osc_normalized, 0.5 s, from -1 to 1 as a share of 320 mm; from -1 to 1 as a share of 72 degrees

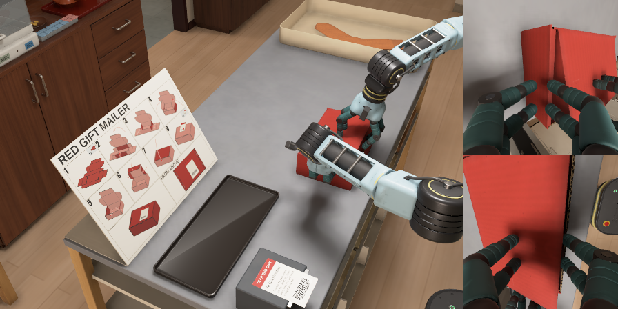R 548 7 945, 19 0 -98, -98 -2 -19, 55, tips 19 -36 131, 19 35 131, -19 35 131, -19 -36 131. L 580 129 917, 0 -62 -79, 0 -79 62, 12, tips 19 16 130, 19 -13 129, -19 -12 129, -19 14 130. Base. Camera 333 1087 1764, 37 -67 -64, -88 -47 -1

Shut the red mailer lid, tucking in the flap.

[-0.030, 0.001, -0.050, 0.002, 0.077, -0.005, 0.07, 0.000, -0.004, 0.000, 0.000, 0.008, 0.000, 0.000, 0.009, 0.000, 0.000, -0.009, 0.001, -0.007, 0.090, 0.076, 0.030, 0.003, 0.000, 0.47, 0.000, 0.008, 0.002, 0.000, -0.011, 0.002, 0.000, -0.015, 0.001, 0.000, 0.012, 0.002, 0.000, 0.000, 0.000]
